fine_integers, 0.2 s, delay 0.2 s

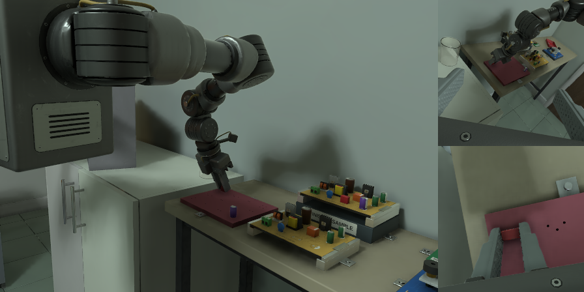R 613 -82 32, 42 -10 -90, -23 -97 0, 22. L 387 311 333, 42 -86 -28, -86 -47 17, 110. Base. Camera -278 -702 387, 79 57 -21, 59 -81 3
61332,-8225,3210,29906,-3425,6868,2170,38661,31147,33296,18347,-9314,12286,11000,0,0,0

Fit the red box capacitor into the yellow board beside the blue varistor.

61330,-8233,3646,29907,-3421,6863,1508,38658,31133,33303,18349,-9319,12287,11000,-4,0,-4
